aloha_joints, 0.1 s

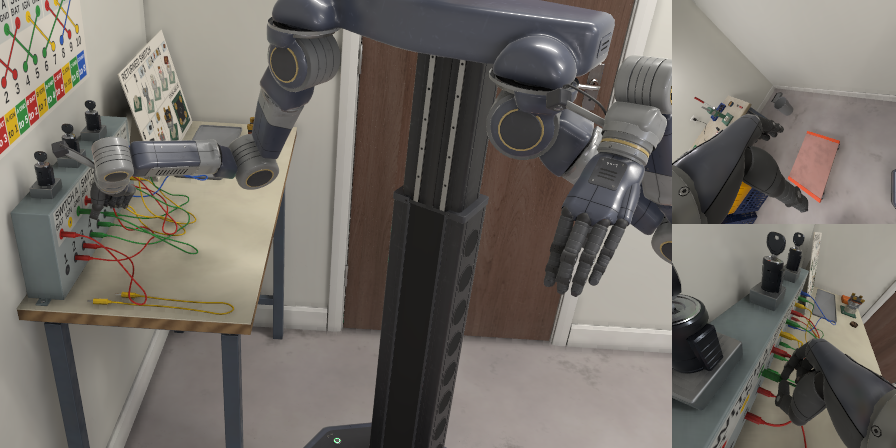R joints -86 -31 110 90 -13 -104 124, 281 -590 128, 20 -31 -93, -84 -54 0, 0, tips 17 38 107, 19 53 109, 6 45 63, -11 43 56, -22 42 51. L joints -75 -67 145 130 94 -111 14, 263 369 405, 0 0 -100, -100 0 0, 96, tips 15 12 123, 21 -106 124, 4 -106 125, -13 -107 122, -28 -104 102. Torso joints 701. Base. Camera 1074 551 885, -72 -48 -50, -58 81 5
[-1.316, -1.161, 2.536, 2.270, 1.646, -1.940, 0.238, 1.00, 0.015, 0.012, 0.123, 0.021, -0.106, 0.124, 0.004, -0.106, 0.125, -0.013, -0.107, 0.122, -0.028, -0.104, 0.102, -1.506, -0.546, 1.922, 1.575, -0.233, -1.822, 2.161, 0.00, 0.017, 0.038, 0.107, 0.019, 0.053, 0.109, 0.006, 0.045, 0.063, -0.011, 0.043, 0.056, -0.022, 0.042, 0.051, 0.701, 0.000, 0.000, 0.000]

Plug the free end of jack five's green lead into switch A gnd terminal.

[-1.322, -1.166, 2.533, 2.272, 1.644, -1.938, 0.246, 1.00, 0.015, 0.012, 0.123, 0.021, -0.106, 0.124, 0.004, -0.106, 0.125, -0.013, -0.107, 0.122, -0.028, -0.104, 0.102, -1.541, -0.576, 1.946, 1.535, -0.214, -1.801, 2.171, 0.01, 0.019, 0.054, 0.097, 0.022, 0.037, 0.098, 0.006, 0.045, 0.063, -0.011, 0.043, 0.056, -0.021, 0.041, 0.052, 0.701, 0.000, 0.000, 0.000]
